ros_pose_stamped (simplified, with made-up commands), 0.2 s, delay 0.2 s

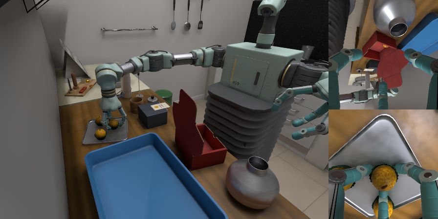R 657 -292 26, 0 0 -100, 4 100 0, 43, tips 0 -29 146, 27 16 147, -25 14 146. L 374 290 250, 26 -50 -82, 73 66 -17, 81, tips 0 49 147, 42 -24 147, -42 -24 147. Base. Camera 884 399 503, -53 -69 -50, -80 60 2
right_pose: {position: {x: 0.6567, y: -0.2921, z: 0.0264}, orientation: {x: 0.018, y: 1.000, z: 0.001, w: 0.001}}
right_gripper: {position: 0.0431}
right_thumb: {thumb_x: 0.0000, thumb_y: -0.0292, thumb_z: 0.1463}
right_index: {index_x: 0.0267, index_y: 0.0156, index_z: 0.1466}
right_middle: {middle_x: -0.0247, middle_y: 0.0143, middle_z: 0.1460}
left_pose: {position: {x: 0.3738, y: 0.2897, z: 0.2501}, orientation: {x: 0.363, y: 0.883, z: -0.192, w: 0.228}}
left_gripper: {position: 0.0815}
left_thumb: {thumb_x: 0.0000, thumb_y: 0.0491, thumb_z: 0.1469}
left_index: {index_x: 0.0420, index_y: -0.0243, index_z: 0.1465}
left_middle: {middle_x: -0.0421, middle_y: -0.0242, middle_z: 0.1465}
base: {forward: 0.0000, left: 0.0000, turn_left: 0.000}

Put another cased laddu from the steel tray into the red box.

right_pose: {position: {x: 0.6413, y: -0.2799, z: 0.0731}, orientation: {x: 0.019, y: 1.000, z: 0.000, w: 0.001}}
right_gripper: {position: 0.0281}
right_thumb: {thumb_x: 0.0000, thumb_y: -0.0243, thumb_z: 0.1449}
right_index: {index_x: 0.0200, index_y: 0.0115, index_z: 0.1448}
right_middle: {middle_x: -0.0185, middle_y: 0.0107, middle_z: 0.1435}
left_pose: {position: {x: 0.3741, y: 0.2899, z: 0.2500}, orientation: {x: 0.363, y: 0.883, z: -0.192, w: 0.228}}
left_gripper: {position: 0.0818}
left_thumb: {thumb_x: 0.0000, thumb_y: 0.0499, thumb_z: 0.1470}
left_index: {index_x: 0.0427, index_y: -0.0246, index_z: 0.1459}
left_middle: {middle_x: -0.0427, middle_y: -0.0246, middle_z: 0.1459}
base: {forward: 0.0000, left: 0.0001, turn_left: 0.000}
